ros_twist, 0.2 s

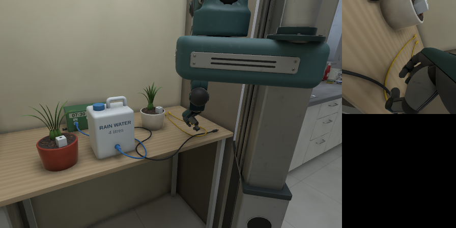R 116 -333 54, -32 -24 -92, 63 -77 -2, 15, tips 17 26 106, 17 68 108, 7 44 74. Base. Camera 86 575 466, 14 -92 -35, -98 -17 4

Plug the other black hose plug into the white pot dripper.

twist: {linear: {x: -0.004, y: -0.006, z: -0.059}, angular: {x: -0.02, y: 0.00, z: -0.03}}
gripper: {position: 0.016}
thumb: {thumb_x: 0.000, thumb_y: 0.000, thumb_z: 0.000}
index: {index_x: 0.000, index_y: 0.000, index_z: 0.000}
middle: {middle_x: 0.000, middle_y: 0.000, middle_z: 0.000}
cmd_vel: {linear: {x: 0.000, y: 0.000}, angular: {z: 0.00}}
